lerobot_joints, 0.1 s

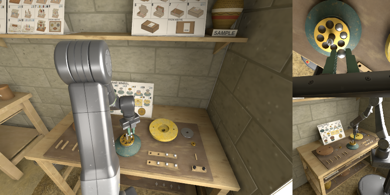R joints 25 31 102 0 48 -29, 399 -235 140, 0 0 -100, 7 -100 0, 17. Torso joints 468. Base. Camera -93 -47 730, 72 -44 -54, -52 -85 0
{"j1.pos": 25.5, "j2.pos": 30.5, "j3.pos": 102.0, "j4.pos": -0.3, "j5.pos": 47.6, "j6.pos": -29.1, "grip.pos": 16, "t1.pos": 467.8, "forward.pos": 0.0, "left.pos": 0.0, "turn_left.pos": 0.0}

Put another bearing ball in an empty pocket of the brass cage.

{"j1.pos": 25.6, "j2.pos": 34.0, "j3.pos": 103.1, "j4.pos": -0.1, "j5.pos": 42.9, "j6.pos": -29.3, "grip.pos": 10, "t1.pos": 467.8, "forward.pos": 0.0, "left.pos": -0.1, "turn_left.pos": 0.0}
